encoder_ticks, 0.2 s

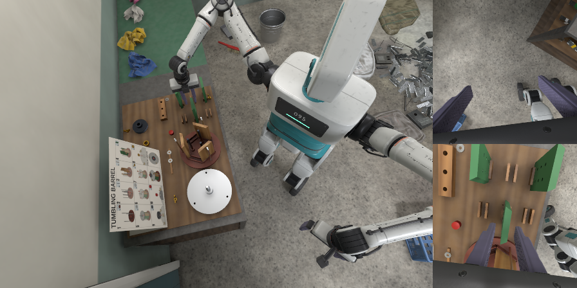R joints 29 127 -49 118 -66 64 -54, 250 -524 191, 0 0 -100, -79 62 0, 37. L joints -34 132 32 107 120 -72 36, 428 311 240, 0 0 -100, 0 -100 0, 128. Torso joints 390. Base. Camera 618 91 1163, -25 -32 -91, -65 76 -10
2376,3493,1487,3391,1297,2775,1435,37,1660,3547,2408,3269,3417,1230,2455,128,390,0,0,2048

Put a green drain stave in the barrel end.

2369,3484,1468,3398,1280,2751,1441,37,1660,3547,2408,3269,3417,1230,2455,128,390,0,0,2048
